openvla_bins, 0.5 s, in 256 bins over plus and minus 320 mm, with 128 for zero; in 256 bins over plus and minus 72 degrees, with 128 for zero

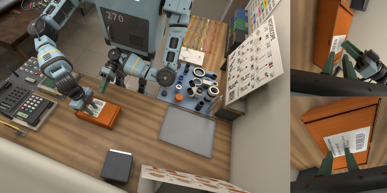R -272 70 796, 29 61 74, 34 -78 52, 30. L -238 -30 837, -35 93 -9, -8 -13 -99, 21. Base. Camera 1612, 7 -53 -85

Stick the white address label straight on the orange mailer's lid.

130 127 135 128 128 128 70 140 115 117 146 134 126 161 128 128 128
